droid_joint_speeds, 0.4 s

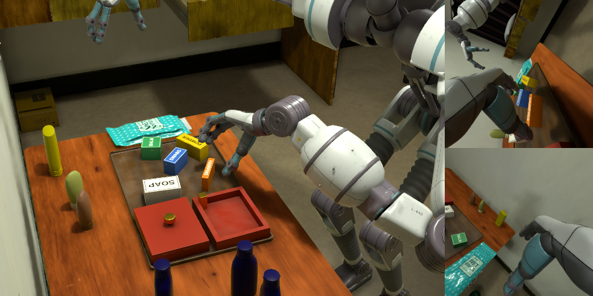R joints 35 87 25 112 83 -79 22, 631 -543 292, 0 0 -100, 100 0 0, 119, tips 21 -14 152, 30 130 154, 6 130 155. L joints 85 35 -56 128 59 -57 -32, 612 -105 98, 52 -28 -81, 21 96 -20, 101, tips 22 4 153, 30 -118 155, 6 -117 154. Torso joints 288. Base. Camera 1374 920 972, -50 -66 -56, -80 61 0

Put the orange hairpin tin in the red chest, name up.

[0.00, 0.00, 0.00, 0.00, 0.00, 0.00, 0.00, 0.00, 0.000, 0.000, 0.000, 0.000, 0.000, 0.000, 0.000, 0.000, 0.000, -0.01, -0.17, 0.04, -0.02, -0.29, -0.36, 0.72, 0.42, 0.000, -0.035, -0.001, 0.000, 0.034, 0.000, 0.000, 0.033, 0.000, 0.000, 0.000, 0.000, 0.000]
